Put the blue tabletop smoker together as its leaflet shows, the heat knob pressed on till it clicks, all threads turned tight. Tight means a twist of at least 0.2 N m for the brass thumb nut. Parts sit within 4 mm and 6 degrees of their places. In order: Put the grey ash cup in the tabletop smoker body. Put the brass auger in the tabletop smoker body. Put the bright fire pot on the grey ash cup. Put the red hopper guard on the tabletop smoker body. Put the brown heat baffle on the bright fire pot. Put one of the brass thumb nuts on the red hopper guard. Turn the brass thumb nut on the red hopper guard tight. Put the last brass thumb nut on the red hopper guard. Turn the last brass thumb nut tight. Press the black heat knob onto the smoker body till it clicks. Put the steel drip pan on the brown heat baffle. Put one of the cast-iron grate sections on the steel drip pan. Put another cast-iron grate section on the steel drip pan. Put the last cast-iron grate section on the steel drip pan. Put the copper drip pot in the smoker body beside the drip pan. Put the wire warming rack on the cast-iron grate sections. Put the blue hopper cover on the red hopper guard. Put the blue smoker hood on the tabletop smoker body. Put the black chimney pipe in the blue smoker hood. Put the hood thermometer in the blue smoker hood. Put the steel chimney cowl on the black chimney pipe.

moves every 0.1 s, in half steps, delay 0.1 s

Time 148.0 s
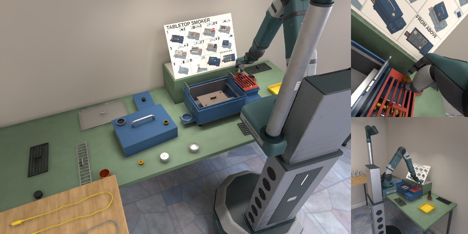C543 R587699556499600501478499597010t514529625i517562626m507545569e607569488

Rt503496500i498505500
Rt500497499i500504499
Rt493499499i507502499
Rt486503500i512498500
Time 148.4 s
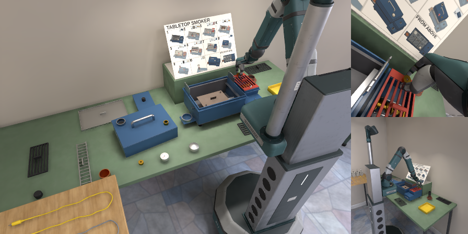C543 R587699555499600501478499597016t516525625i516566625m507545569e607569488

Rt484507500i514494500
Rt490508500i510492500
Rt500511499i501489498
Rt509514498i494485496
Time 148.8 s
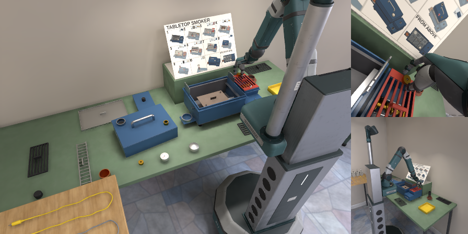C543 R587699556499600501478499597006t500531625i531560625m507545569e607569488

Rt513516498i492484495
Rt514510499i493489497
Ri494489496
Rt514511497i493489495
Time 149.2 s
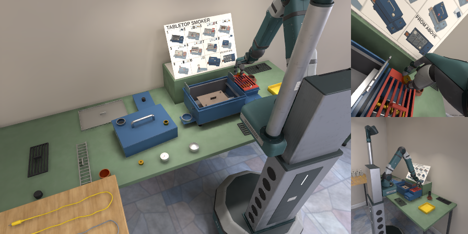C543 R587699555499600501478499597002t503533625i527557626m507545569e607569488

Rt514513496
Rt515514495i494488494
Rt514516495i494487494
Rt514517495
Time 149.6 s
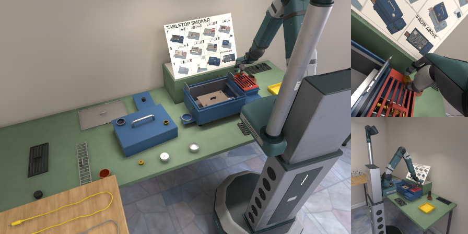C543 R587699556499600501478499597007t507530625i523559626m507545569e607569488

hold
Rt511519494
Rt506499499i498502500
Rt506496499i498505500
